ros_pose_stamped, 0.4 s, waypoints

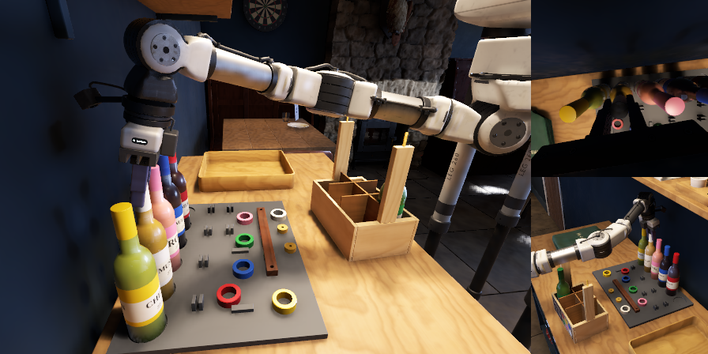R 958 65 224, 24 1 -97, 6 -100 0, 25. Base. Camera 829 481 427, -17 -90 -40, -98 18 2
pose: {position: {x: 0.9582, y: 0.0651, z: 0.2236}, orientation: {x: -0.992, y: -0.031, z: -0.123, w: 0.002}}
gripper: {position: 0.0251}
base: {forward: 0.0000, left: 0.0000, turn_left: 0.000}

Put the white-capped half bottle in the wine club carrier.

pose: {position: {x: 0.9576, y: 0.0658, z: 0.2236}, orientation: {x: -0.992, y: -0.031, z: -0.123, w: 0.002}}
gripper: {position: 0.0000}
base: {forward: -0.0001, left: -0.0001, turn_left: 0.000}
